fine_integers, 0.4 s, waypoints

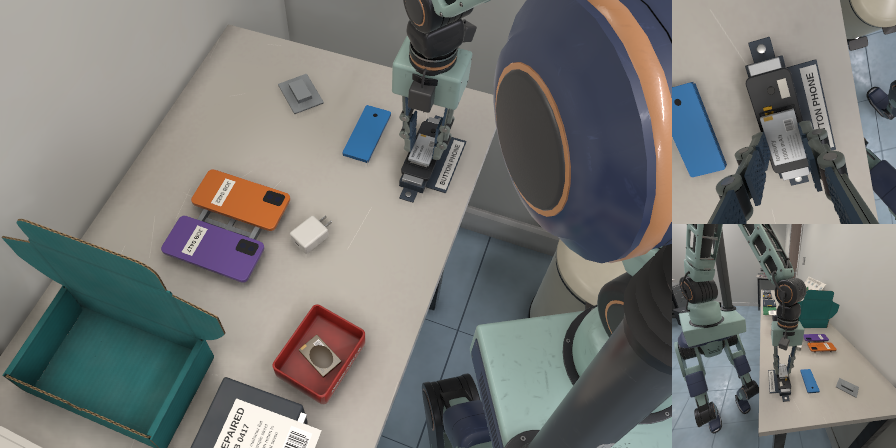R 438 161 56, 0 0 -100, -49 -87 0, 33. Base. Camera -219 337 917, 52 -2 -85, -12 -99 -5
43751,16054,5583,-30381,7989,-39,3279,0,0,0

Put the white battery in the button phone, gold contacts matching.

43793,16129,5361,-30384,7946,-68,2525,-38,-22,0
